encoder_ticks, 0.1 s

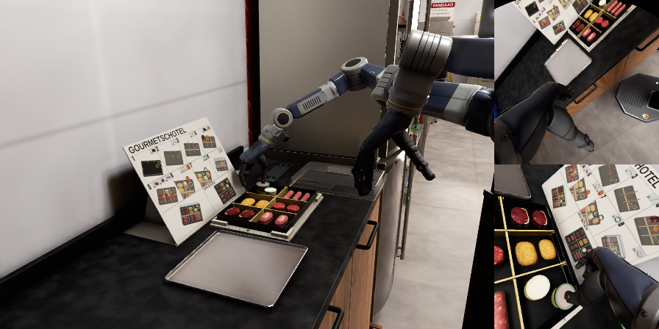R joints 71 92 -116 79 105 -29 -12, 530 -417 58, -2 -1 -100, 98 20 -2, 34, tips 15 13 125, 15 80 126, 6 44 74, -10 40 66, -21 39 60. L joints -61 97 59 125 -99 -114 -100, 302 187 272, -30 22 -93, -76 53 37, 96, tips 15 12 123, 21 -106 124, 4 -106 125, -13 -107 122, -28 -104 102. Torso joints 671. Base. Camera 624 888 549, -5 -95 -31, -100 7 -3
2856,3090,722,2941,3242,1716,1915,34,15,13,125,15,80,126,6,44,74,-10,40,66,-21,39,60,1353,3153,2714,3470,919,755,915,96,15,12,123,21,-106,124,4,-106,125,-13,-107,122,-28,-104,102,671,0,0,2048

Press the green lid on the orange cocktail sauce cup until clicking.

2874,3094,729,2963,3235,1726,1917,30,16,18,125,15,80,126,6,44,73,-10,40,66,-21,39,60,1353,3155,2711,3470,916,754,914,96,15,12,123,21,-106,124,4,-106,125,-13,-107,122,-28,-104,102,671,0,0,2048
